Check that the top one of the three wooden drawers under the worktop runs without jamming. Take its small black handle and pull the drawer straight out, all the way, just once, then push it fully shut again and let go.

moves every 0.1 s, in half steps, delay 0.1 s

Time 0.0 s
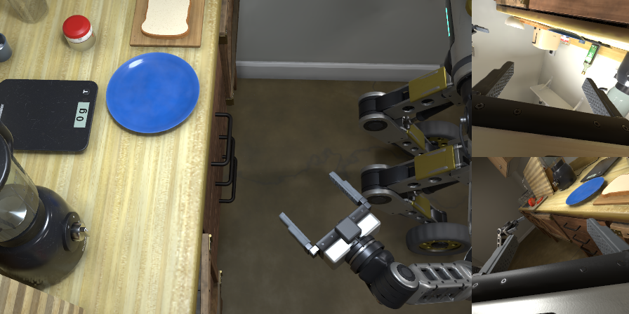C565 R528742485447507416424541551110e585804542 L523756354438507578422504437110e613795327

hold
R500494500 L500494500
R500482500e500482500 L500482500e500482500
R500466500e502466500 L500464500e500464500
R500452500e498454500 L500452500e500454498
R500450500e495452503 L500450500e498454498
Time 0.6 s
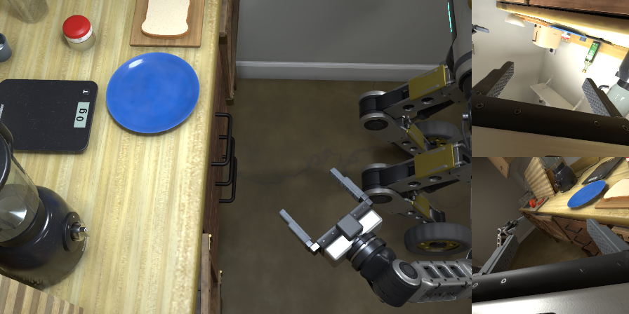C565 R528734485447507416424541551110e584797543 L523749354438507578422504437110e613788327

R500454500e496454503 L500454500e498456498
R500460500e500460500 L500460500e500460500
R500464500e502464498 L500464500e502462502
R500474500e509470494 L500474500e503468505
R500488500 L500488500e503484505
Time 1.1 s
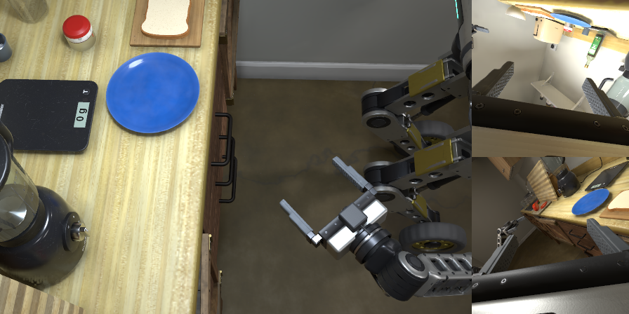C565 R528724485447507416424541551110e584786543 L523738354438507578422504437110e613777327

hold
hold
hold
hold
L508512498495502507460
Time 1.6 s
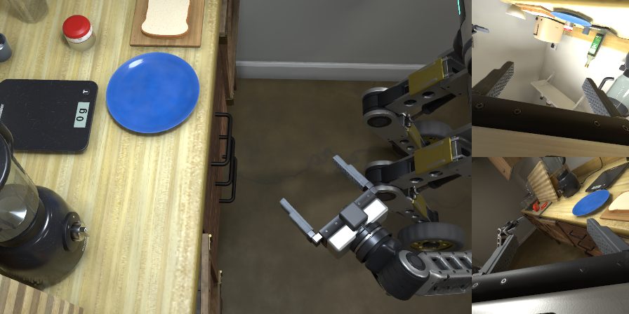C565 R528724485447507416424541551110e585786542 L523738354438507578422504437110e613777327

L516528497489504516460
L522544498484504524460
L522552500481504528460
L522560506482506530466
L520564510480506531500
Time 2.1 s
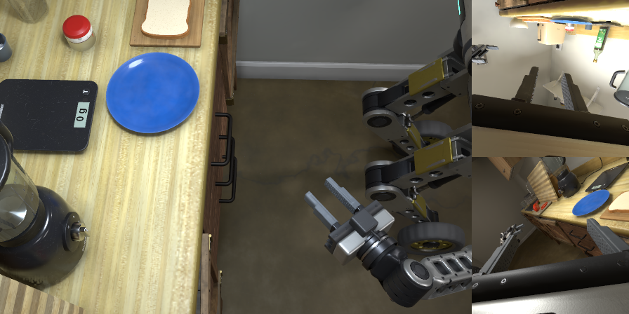C565 R528724485447507416424541551110e585786542 L528750354440504580422478442033e616787335

L518568517480504531500
L513568524480504531500
L505572534479504529500
L498574541477504529500
L487572547477504529500
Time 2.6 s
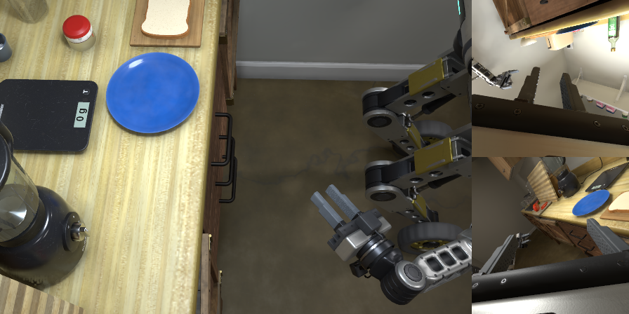C565 R528724485447507416424541551110e585786542 L531769361441503581431446452033e620798349

L478570551477504529500
L466568556475502527500
L457566560474502525500
L447560562472502524500
L437554564472502524500
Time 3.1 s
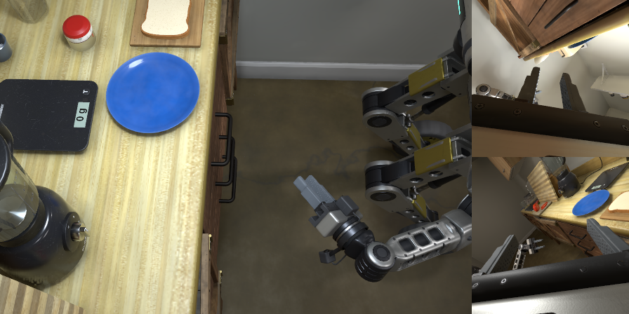C565 R528724485447507416424541551110e585786542 L521788377442507581447421469033e616804360

L429544561472500522500
L422540558469500520500
L417534553469500520500
L416526549469500520500
L428518539474500515500
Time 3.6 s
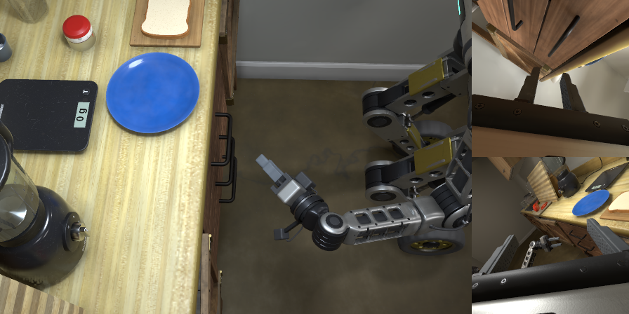C565 R528724485447507416424541551110e585786542 L499798393441517579465407494033e600805365

L448510527482498510500
L472504512491498506500
hold
hold
hold
hold
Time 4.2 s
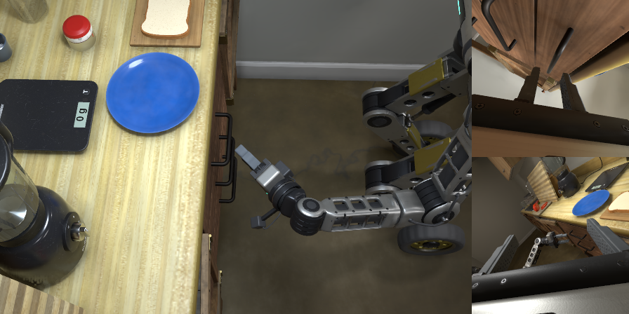C565 R528724485447507416424541551110e585786542 L492799397440521577469405502033e595804366

hold
hold
L500500498
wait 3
L487502519
L475502538
